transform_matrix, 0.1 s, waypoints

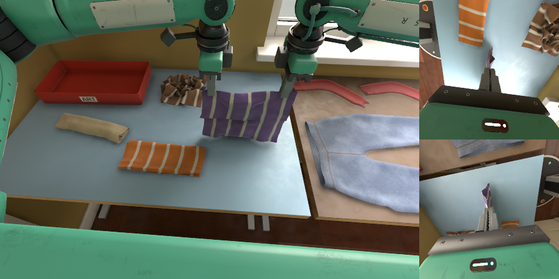R 546 -159 221, 0 0 -100, -100 0 0, 2. L 543 29 219, 0 0 -100, 100 0 0, 2. Base. Head 4 54. Camera 129 4 573, 58 4 -81, 7 -100 0
right matrix: -0.002 -1.000 -0.001 0.546 -1.000 0.002 0.002 -0.159 -0.002 0.001 -1.000 0.221; gripper: 0.002
left matrix: 0.001 1.000 0.001 0.543 1.000 -0.001 0.003 0.029 0.003 0.001 -1.000 0.219; gripper: 0.002
base: 0.000 0.000 0.000
head: 0.071 0.942

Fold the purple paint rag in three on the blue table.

right matrix: -0.004 -1.000 0.008 0.554 -1.000 0.004 0.001 -0.081 -0.001 -0.008 -1.000 0.249; gripper: 0.003
left matrix: -0.002 1.000 -0.014 0.552 1.000 0.002 0.004 0.106 0.004 -0.014 -1.000 0.248; gripper: 0.003
base: 0.000 0.000 -0.001
head: 0.075 0.942
